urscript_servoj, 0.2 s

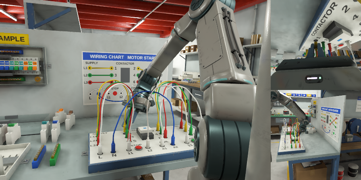R joints 42 29 39 114 16 60 -126, 455 37 58, -22 54 -81, -93 -37 1, 10. Torso joints 472. Base. Camera -118 289 292, 88 -45 -14, -45 -89 2
servoj([0.7384, 0.5110, 0.6850, 1.9889, 0.2777, 1.0547, -2.1911])
rq_move(231)
set_torso([0.472])
set_base([0.000, 0.000, 0.0000])

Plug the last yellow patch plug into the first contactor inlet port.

servoj([0.7312, 0.5263, 0.6789, 1.9936, 0.2697, 1.0352, -2.1915])
rq_move(255)
set_base([0.000, 0.000, 0.0005])
